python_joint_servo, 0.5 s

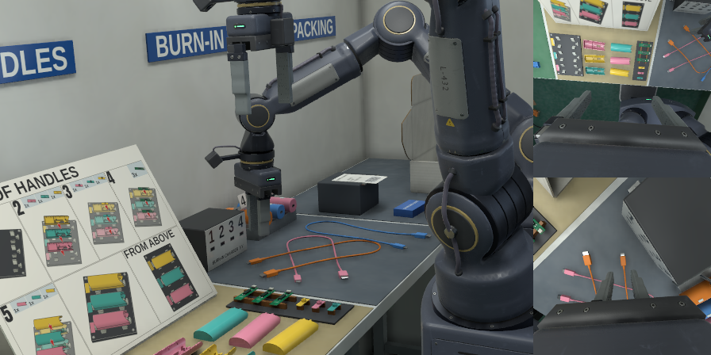R joints -12 52 14 76 -35 63 -18, 552 -44 74, 3 0 -100, 84 -54 3, 30. L joints -17 -1 0 87 -19 99 15, 355 241 359, 0 0 -100, 0 -100 0, 110. Torso joints 468. Base. Camera -200 1194 488, 50 -84 -21, -87 -49 -6
right.servo_j([-0.208, 0.913, 0.242, 1.319, -0.603, 1.107, -0.319])
right.gripper.move(0.030)
left.servo_j([-0.303, -0.016, -0.008, 1.524, -0.339, 1.730, 0.257])
left.gripper.move(0.110)
torso.move(0.468)
base.move(0.000, 0.000, 0.000)

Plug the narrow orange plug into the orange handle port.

right.servo_j([-0.208, 0.980, 0.230, 1.274, -0.623, 1.076, -0.340])
left.servo_j([-0.303, -0.017, -0.009, 1.526, -0.339, 1.728, 0.257])
